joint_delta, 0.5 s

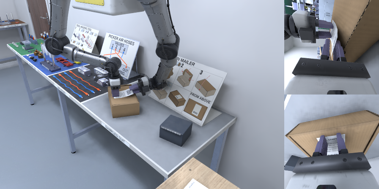R joints 12 20 -124 103 -1 -79 -27, -66 -75 93, 1 0 -100, -52 -86 0, 30. L joints -37 -1 -64 33 30 81 -127, -151 -25 101, 84 -51 -21, -18 11 -98, 14. Torso joints 676. Base. Camera 577 788 688, -61 -62 -49, -71 71 0

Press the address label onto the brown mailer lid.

R500500500495501507500500 L473600472652466371462500 B500500500
